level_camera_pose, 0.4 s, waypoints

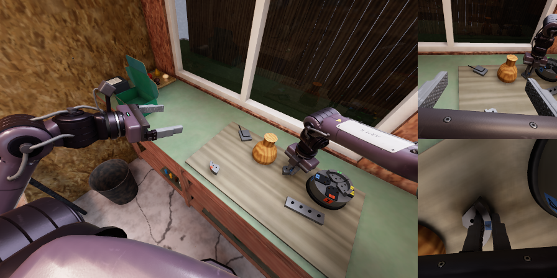R 357 607 372, 0 100 -1, 46 0 -89, 11. L -118 303 360, 78 31 54, 58 -4 -81, 110. Base. Camera 640, 0 74 68, 100 0 0
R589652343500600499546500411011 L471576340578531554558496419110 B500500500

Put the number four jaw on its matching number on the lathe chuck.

R589652343500600500545500411000 L471576340578531554558497419110 B500501500
